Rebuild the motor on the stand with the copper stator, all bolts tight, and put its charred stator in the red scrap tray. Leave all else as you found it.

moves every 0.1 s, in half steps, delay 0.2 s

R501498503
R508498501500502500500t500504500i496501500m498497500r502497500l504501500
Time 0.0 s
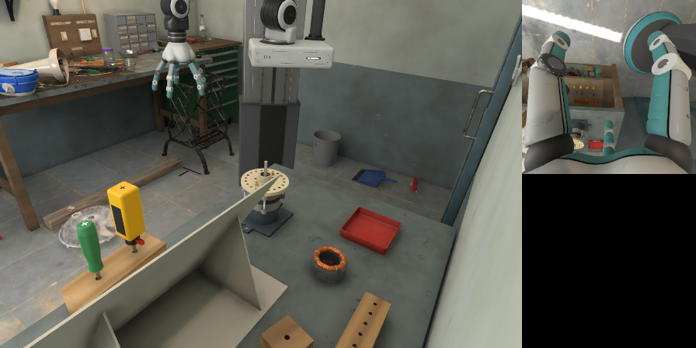C530 R435579536500600500600500509158t500410647i585472647m553573647r447573647l415472647e489445583

R517496500500506500500t500507500i493502500m496494500r504494500l507502500
R539492500500510500500t500510500i491503500m494492500r506492500l509503500
R560486499500518500500t500510500i491503500m494492500r506492500l509503500
R581482496500524500500t500509500i491503500m494492500r506492500l509503500
R591480496500526500500t500506500i496501500m498497500r502497500l504501500
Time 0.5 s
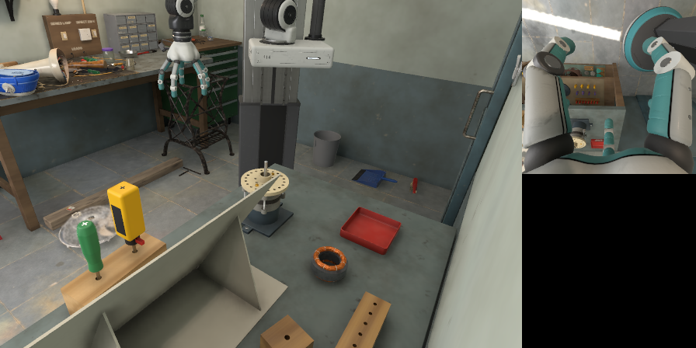C530 R443578536500600500600500501142t500421647i575475647m546564647r454564647l425475647e494442585

R595480497500528500500t500501500i497501500m498497500r502497500l503501500
R595480497498528499500t500503501i487504501m492489501r508489501l513504501
R596480496499528497500t500496500i500501500m500500499r500500499l501500500
R596480496501528498500t500500499i501500499m501501499r499501499l499500499
R594482495501528498500t500500499
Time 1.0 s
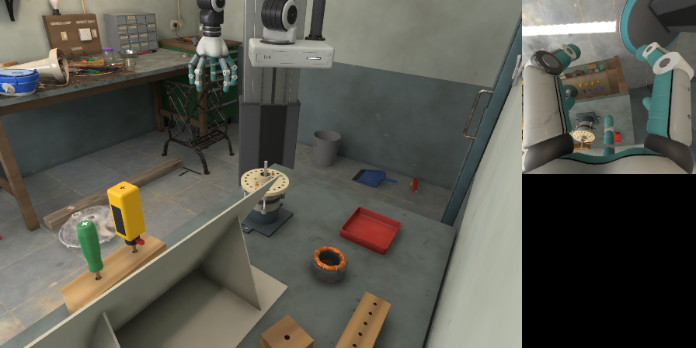C530 R468573534499600500597501475123t500426648i565479648m540555647r460555647l436479648e508437593

R593482497499528497500
R589482497499528497500t500501500l499500500
R582482497501524498500
R563486496501518498500
R541490498499512497500
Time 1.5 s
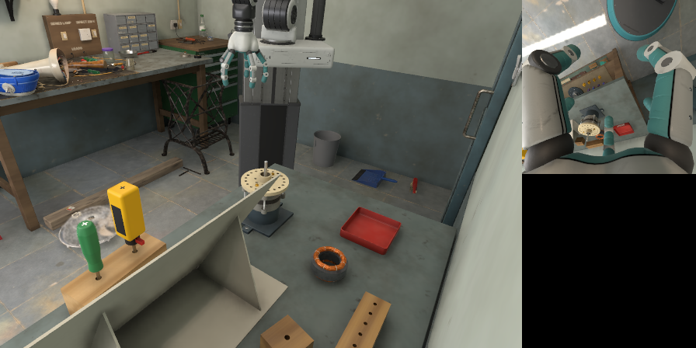C530 R493568533499600500588501452130t500427647i569478646m543559646r457559646l431477647e517435602

R520496499499508497500
R506498500
hold
hold
hold
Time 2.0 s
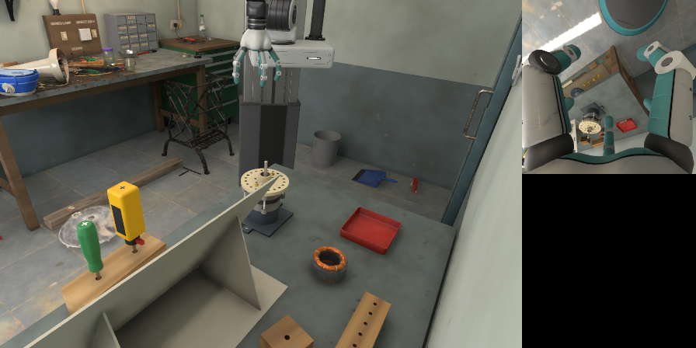C530 R499567532500600500584500446130t500427647i569478646m543559646r457559646l431477647e518435604

hold
hold
R497498501
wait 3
B501498501
B502494504
B504489509
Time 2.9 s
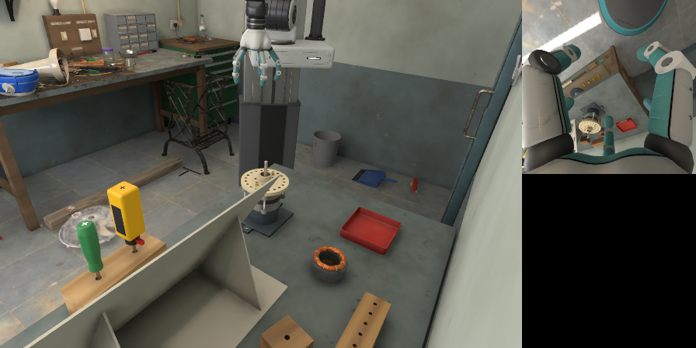C530 R498567532500600500584500446130t500427647i569478646m543559646r457559646l431477647e518435604

B506482513
B509476517
B511471521
B513466525
B515461529
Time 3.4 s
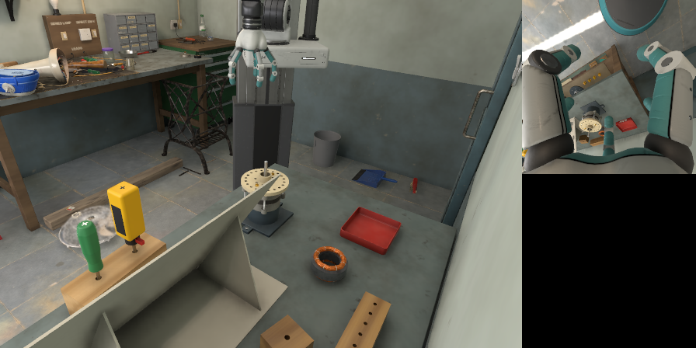C530 R493567527500600500587500451130t500427647i569478646m543559646r457559646l431477647e509435599

B517456532
B519451536
B521447539
B522444541
B523441544
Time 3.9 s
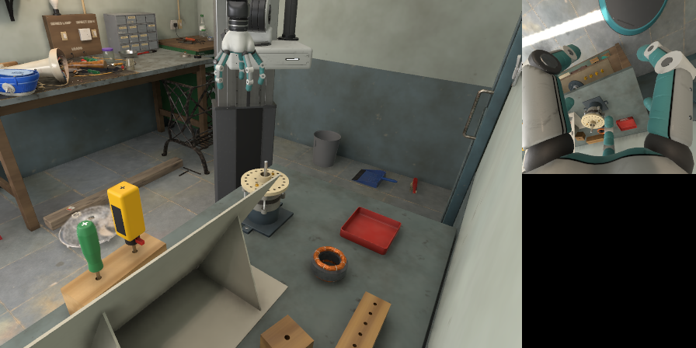C530 R483567512500600500593500462130t500427647i569478646m543559646r457559646l431477647e489435586

B525438546
B526435548
B527434549
B528433550
B528432550
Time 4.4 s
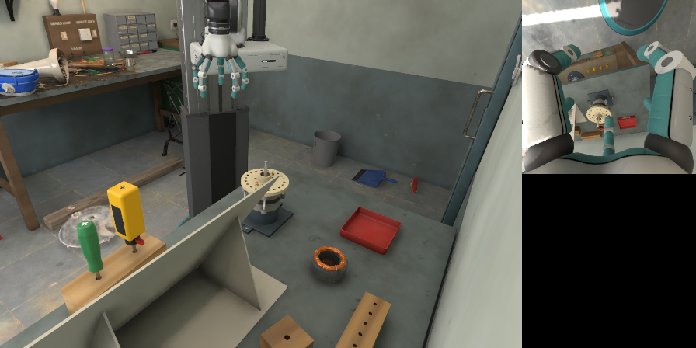C530 R471567489500600500598500479130t500427647i569478646m543559646r457559646l431477647e465435564

B528431551
B528431551
B527432550
B527433549
B526435549
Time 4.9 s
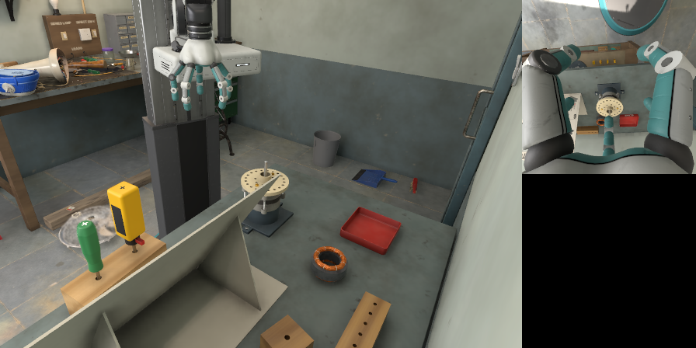C530 R463567463500600500600500498130t500427647i569478646m543559646r457559646l431477647e443435535

B526437547
B524440545
B523442542
B521446540
B520450537
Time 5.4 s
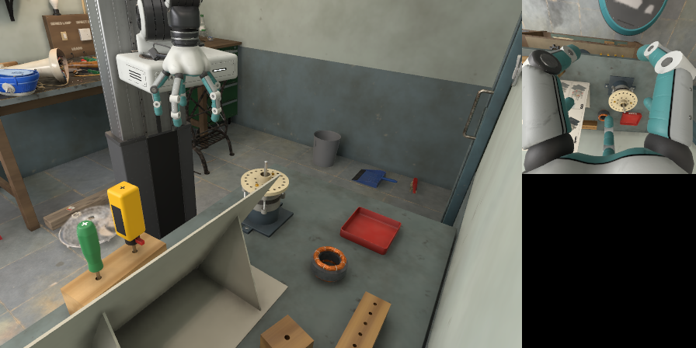C530 R461567438500600500599500515130t500427647i569478646m543559646r457559646l431477647e428435505

B518454534
B516459530
B514464527
B512469523
B509474519
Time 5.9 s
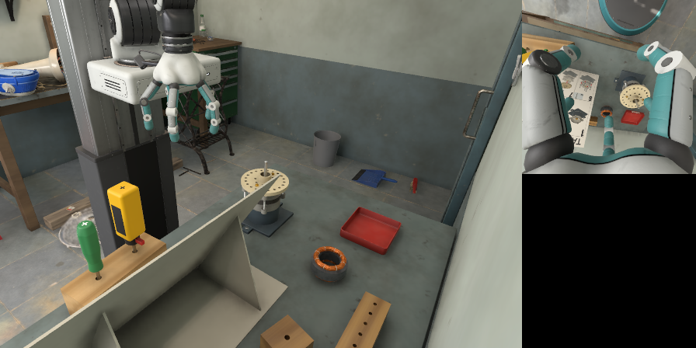C530 R462567420500600500596500527130t500427647i569478646m543559646r457559646l431477647e421435483

B507479515
B505485511
B503492506
hold
hold
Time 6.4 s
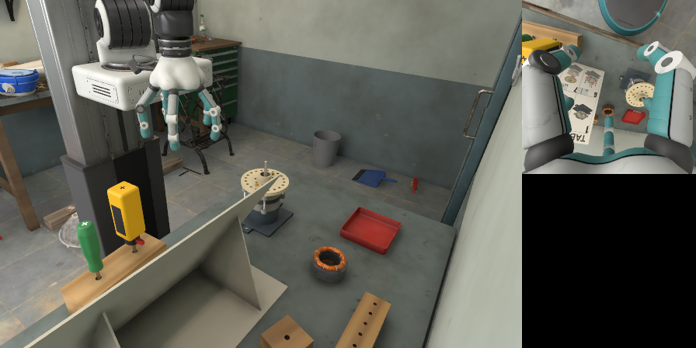C530 R463567412500600500595500532130t500427647i569478646m543559646r457559646l431477647e419435473

hold
hold
hold
R498500493499504502500t500503500i497501500m498497500r502497500l502501500
R498500489500508504500t500507500i494502500m496495500r504495500l506502500
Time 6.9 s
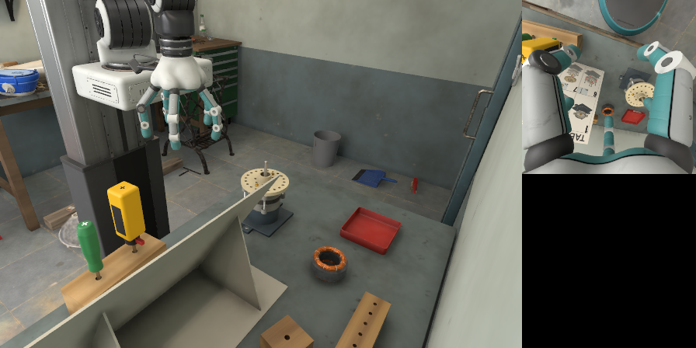C530 R463567413500600500595500532130t500427647i569478646m543559646r457559646l431477647e419435473

R498502478499516508500t500510500i491503500m494492500r506492500l509503500
R497504467497522514500t500510500i489503500m493491500r507491500l510503500
R496508460496526518500t500507500i489504500m493491500r507491500l511503500
R497508456496528518500t500505500i489504500m493491500r507491500l511503500
R497508456496530518500t500505500i489504500m493491500r507491500l511504500
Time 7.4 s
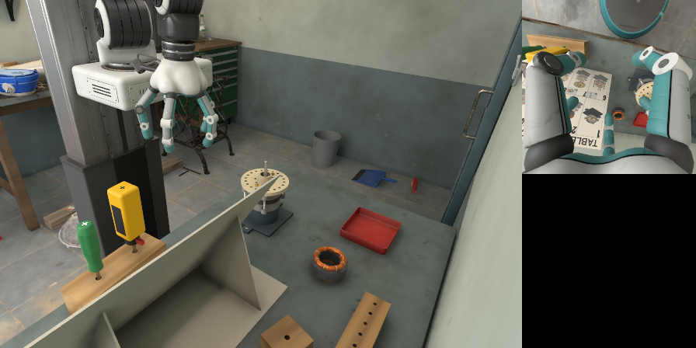C530 R462568406490600499598510516105t500439647i557481646m535548646r465548646l442481647e424436466

R495508457494530517500t500506500i489503500m493490500r507490500l511504500
R495510457491530518500t500507500i489503500m493490500r507490500l511504500
R495510457491528518500t500509500i489503500m493490500r507490500l511504500
R497510458489528517500t500510500i489504500m494491500r506491500l512504500
R497512458489528517500t500511500i496502500m497496500r502496500l505501500
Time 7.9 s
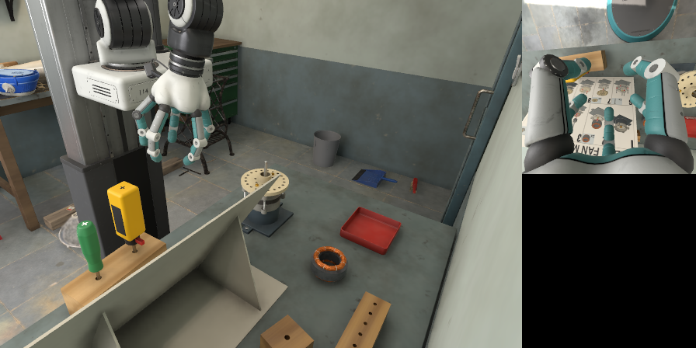C530 R461571394474596498596526488075t500448647i541486646m525534646r475535646l458486647e433440454

R497514458487528517500t500511500i496502500m498496500r502496500l505501500
R495516457487528518500t500505500i499500500m500499500r501499500l502500500
R494520459487526518500t500507498i487504496m492489496r508489496l514505496
R495524462485524516500t500501500i499500500m499500500r501500500l501501500
R495526468487520512500t500502500i500500501m500501500r500501500l500501500
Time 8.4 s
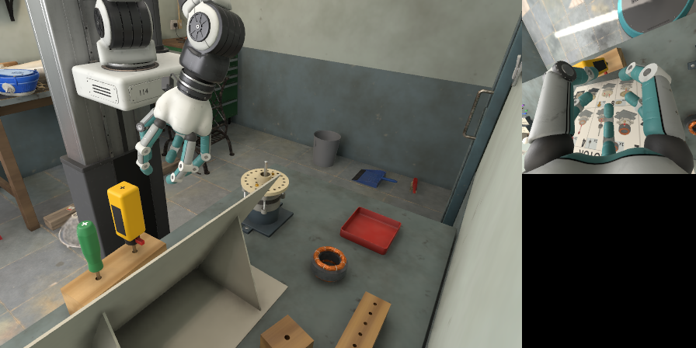C530 R460575383457590497583538460055t500462646i533489646m520527646r480527646l468489646e442447442

R496528477490514509500t500511497i489504496m493491496r507491496l511504496
R496528488494508504500t500500501i502499501m502502501r499502501l498499501
R499524497t500501500i499500500m500499500r500499500l501500500
R497514501t500496502i508497503m505507503r495507503l492497503
R497504501500500500500l495498501
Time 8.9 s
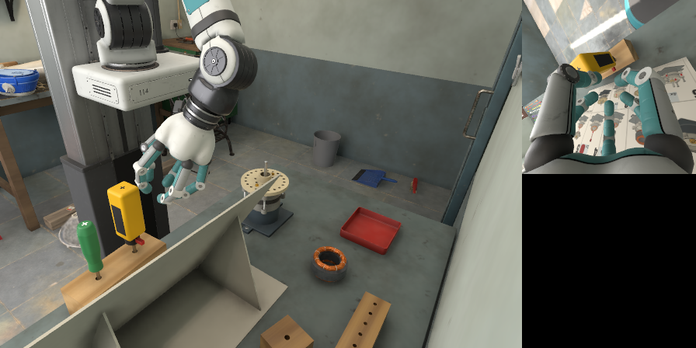C530 R459582377450587496575541448047t500466646i529491645m518524645r482524645l472491645e448453435

Rm502503501r498503501
hold
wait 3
R499498504
hold
hold
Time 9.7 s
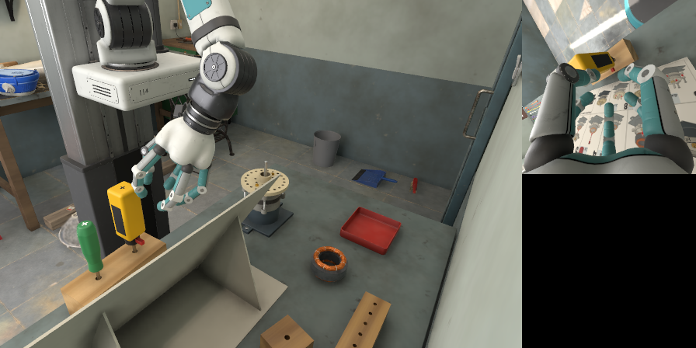C530 R459583377450587496575541448054t500465647i533489647m520528646r480528646l467489646e448453435

hold
R497510501
R497524501
R497544501
R498564499
R498580499
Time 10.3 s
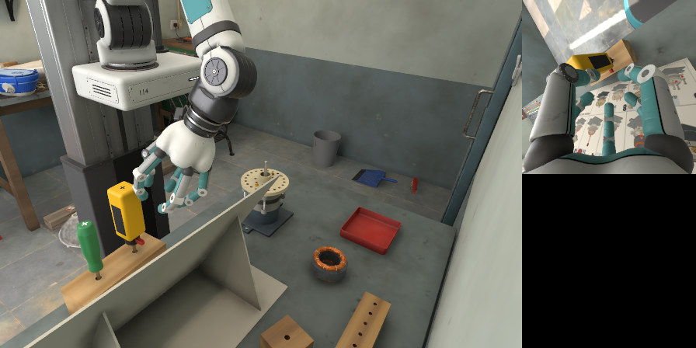C530 R459587378450587496575541448054t500465647i533489647m520528646r480528646l467489646e450456432

R498584499
R496580500
R496572500
R493552502
R489532507
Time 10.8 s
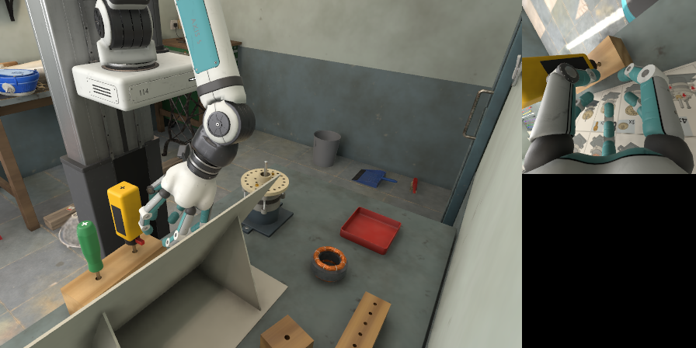C530 R459608377450586497575541448054t500465647i533489647m520528646r480528646l467489646e458469422

R483512511
R481502512
R481498512
R483498511
hold
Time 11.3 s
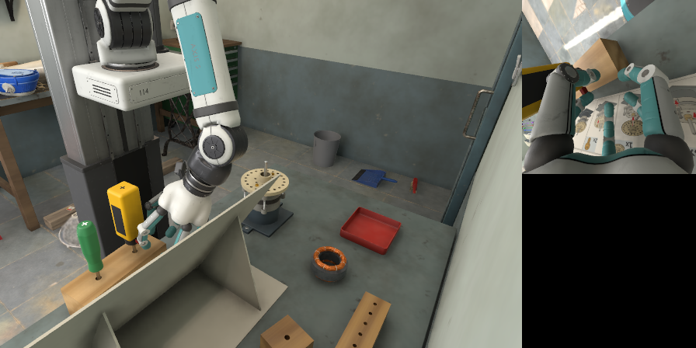C530 R455614379450587496575541448054t500465647i533489647m520528646r480528646l467490646e457470421

R495498502500500500500
R497498501
hold
R500498500
R510498495
R519494488t500498500i501500500m501501500r499501500l498499500
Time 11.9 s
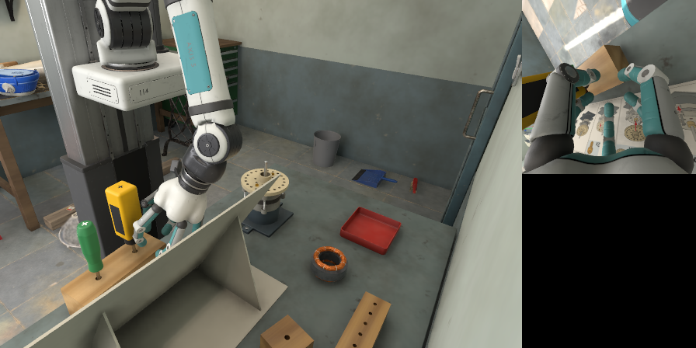C530 R454614380450587496575541448054t500465647i533489647m520528646r480528646l467489646e457470421

R519476488t500495500i505499500m503504500r497504500l495498500
R514454492
R506426496
R500406500
R497394501
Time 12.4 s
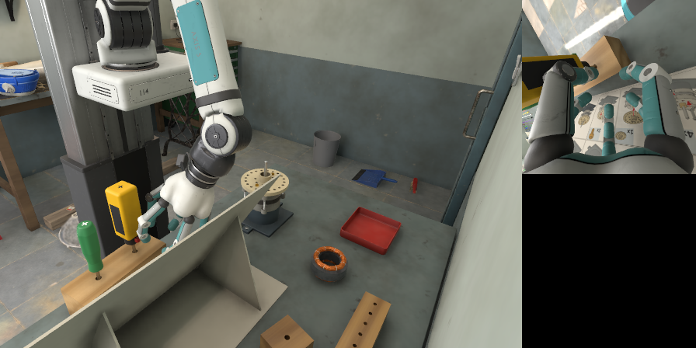C530 R458605377450587496575541448063t500460647i538488647m523532647r477532647l463488646e456465425

R497394501
R497406501
R497424501
R494446500499506497500
R487464500495510492500
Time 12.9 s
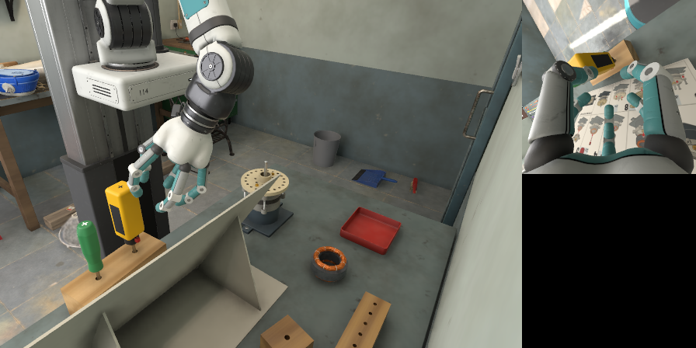C530 R458579378451587496575541448063t500460647i538488647m523532647r477532647l462487646e446451437

R478472500493516485500
R472474500491522478500
R470478499492526476500
R468482499492526476500
R470486499494526476500
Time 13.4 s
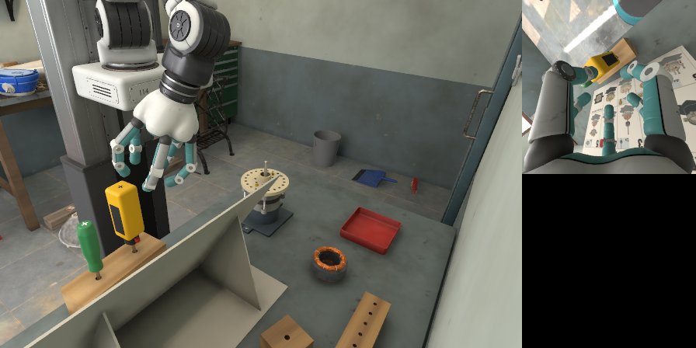C530 R453572378464593497571525434063t500460647i538488647m523532647r477532647l462487646e437445443

R470486499494528476500
R468490499495528474500
R468492501497528475500
R470496501498528476500
R472500500500526478500
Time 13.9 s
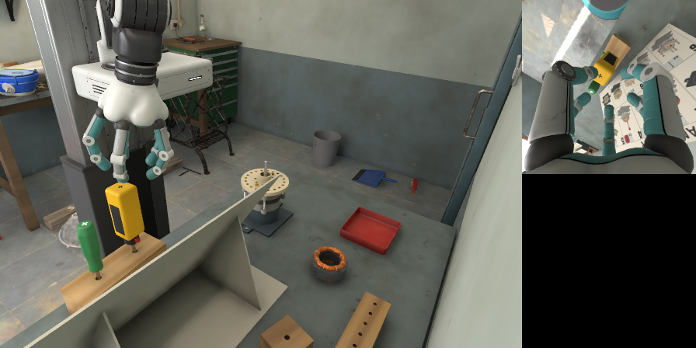C530 R446569377486599499555507417063t500460647i538488647m523532647r477532647l462487646e427440449

R477506500500520483500
R483512500500514487500
R491520501500508494500
R497522501
R499514502
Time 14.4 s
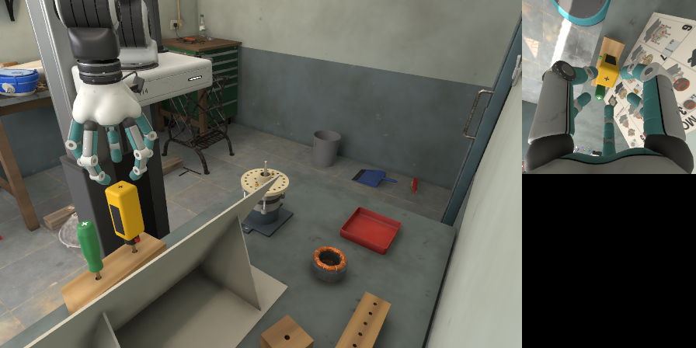C530 R441572377500600500541500409063t500460647i538488647m523532647r477532647l462487646e423440449

hold
hold
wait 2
R495512502500500496500
R492530503498500493500
R495554502
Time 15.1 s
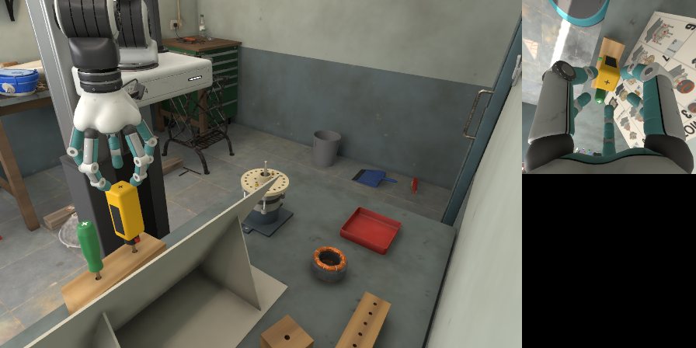C530 R441574377500600500541500409063t500460647i538488647m523532647r477532647l462487646e423440448

R499572502
R502584501
R500586500
R500576500
R499560502t500502500i498500500m499499500r501499500l501501500
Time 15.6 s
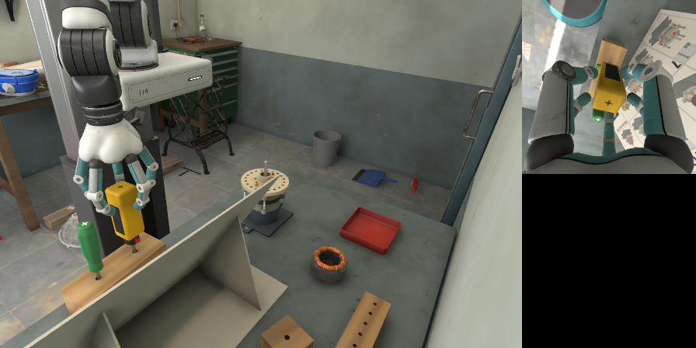C530 R441592378502600500540499409063t500460647i538488647m523532647r477532647l462487646e426447434

R499540502t500503499i495501498m498497499r502497499l503501499
R499524502t500508497i488503496m494491497r506491497l510504497
R499512502t500501500i498500500m499499500r501499500l501500500
Rt500498501i503499501m501502501r499502501
Rl496499502
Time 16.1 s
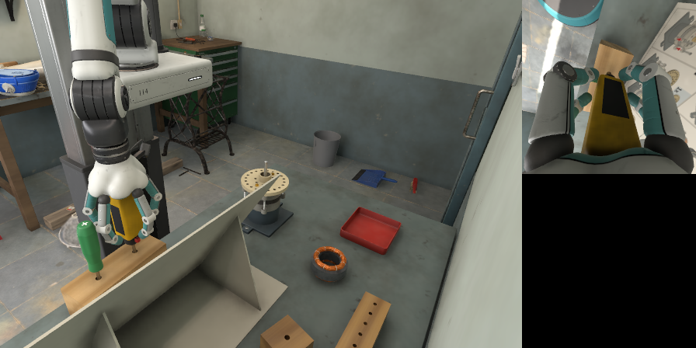C530 R441605377502600499540498409052t500465645i531490645m520527645r480527645l467489645e428453426

Rt500500501i500500501m500500501r500500501l500500501
Rt500505500i495502500m497496500r503496500l504502500
Rt500508500i491503500m495493500r505493500l508503500
Rt500511500i489504500m494491500r506491500l510503500
Rt500502499i498501500m499498500r501498500l501500499
